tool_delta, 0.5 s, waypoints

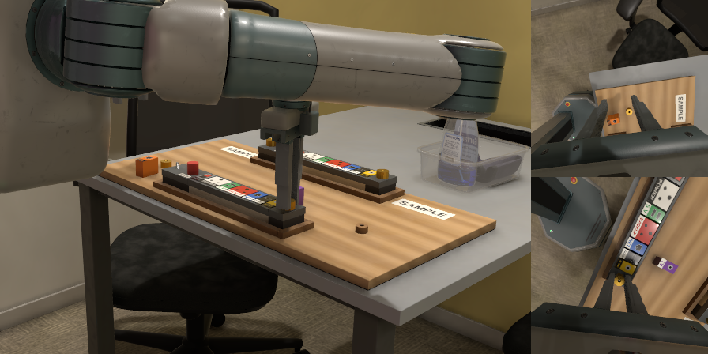R 48 423 1198, 0 100 0, 47 0 88, 22. L -292 332 1604, 0 100 0, 72 0 70, 56. Camera 497, 1 30 95, 100 -2 0

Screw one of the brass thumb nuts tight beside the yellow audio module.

R500500501500500508495 L500500500
